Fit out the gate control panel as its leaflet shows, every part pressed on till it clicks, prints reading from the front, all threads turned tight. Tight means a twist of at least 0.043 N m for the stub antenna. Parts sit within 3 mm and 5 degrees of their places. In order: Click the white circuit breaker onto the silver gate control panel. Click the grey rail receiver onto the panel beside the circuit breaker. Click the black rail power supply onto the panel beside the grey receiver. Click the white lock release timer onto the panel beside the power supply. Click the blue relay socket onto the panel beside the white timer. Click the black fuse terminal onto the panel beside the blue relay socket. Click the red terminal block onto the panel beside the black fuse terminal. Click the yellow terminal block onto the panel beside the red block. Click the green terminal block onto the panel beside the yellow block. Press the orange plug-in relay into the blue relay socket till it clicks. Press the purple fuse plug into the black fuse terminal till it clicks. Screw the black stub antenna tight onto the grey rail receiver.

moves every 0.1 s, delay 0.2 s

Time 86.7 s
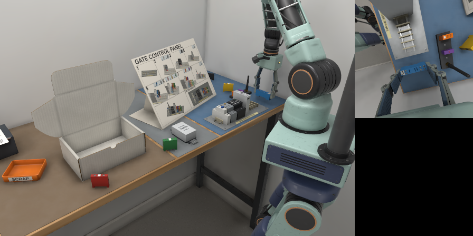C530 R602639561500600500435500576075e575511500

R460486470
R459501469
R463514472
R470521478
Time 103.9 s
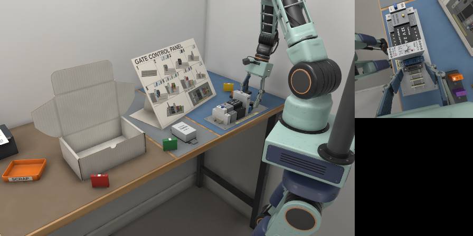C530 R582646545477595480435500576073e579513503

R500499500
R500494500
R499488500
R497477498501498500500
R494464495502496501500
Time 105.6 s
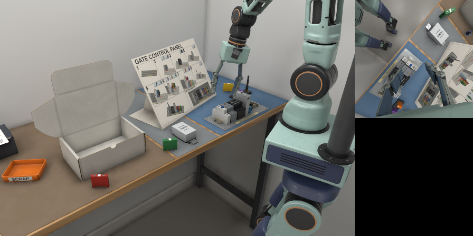C530 R543619509484599502404485475073e594491456

R456502456512464495500
R457503454512464494500
R457503455511464493500
R456503456511463492500
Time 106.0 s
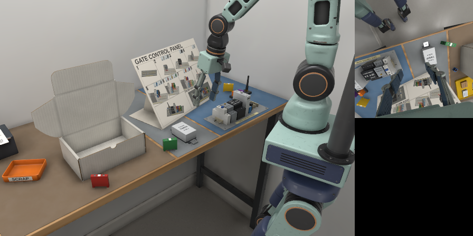C530 R523620491487598513431501427073e589491453

R455503457510464491500
R454503457510464490500
R454503457510464489500
R455503458510465488500e457516486
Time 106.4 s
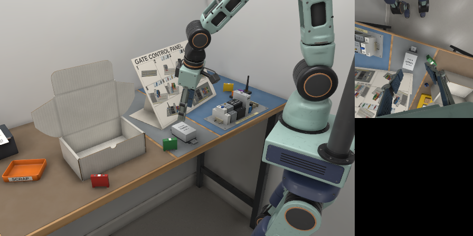C530 R504621471490597524481521404073e574495451

R455503458510465487500
R454503457510464486500
R454503458510465485500
R455503459509466484500
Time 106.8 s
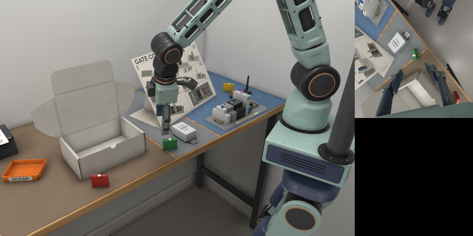C530 R485622453494594534537534414073e554503444

R455504459508467484500
R454504458508466483500
R455506458508467482500
R457510461508470482500
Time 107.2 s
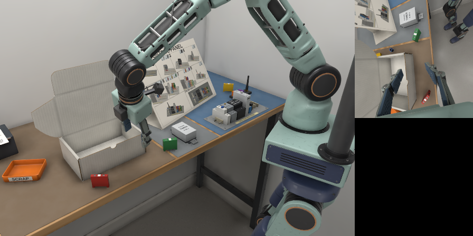C530 R466624434497590544582528450073e535521435

R461515465507473484500
R468521471505477487500
R478522480504483491500
R488520490502491496500
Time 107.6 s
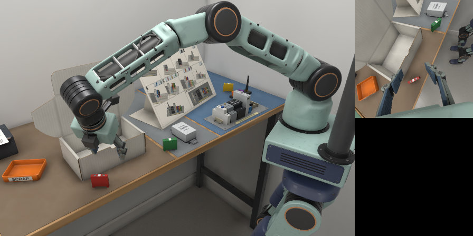C530 R449629418500585553599506491073e521548421

R494515496501496499500
R497507500
R499503500
hold
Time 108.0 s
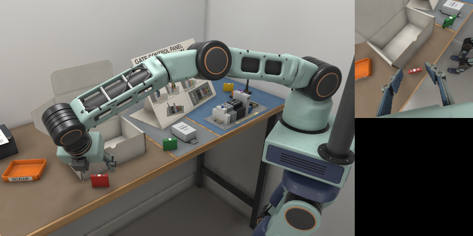C530 R444637414499583555600498504073e519558417

hold
hold
R500500500500500500497
R500502501500501500492
